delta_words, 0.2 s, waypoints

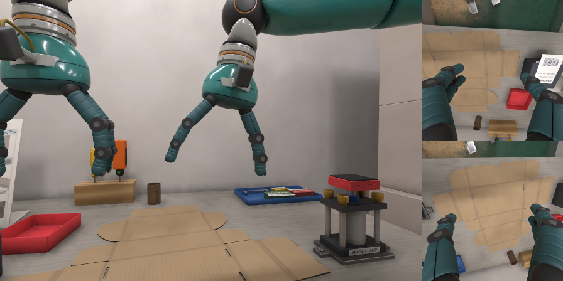R 11 38 323, -18 98 -3, -97 -18 -18, 126, tips 0 -75 146, 12 74 147, -12 74 147. L -197 34 248, 1 100 1, -98 1 -18, 100, tips 0 59 146, 12 -58 147, -12 -58 147. Base. Head -31 1. Camera 240, 0 2 100, 100 0 0

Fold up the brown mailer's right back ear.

R right 0t500500500i500500500m500500500 L right 0 open 1t500500500i500500500m500500500 B503470508
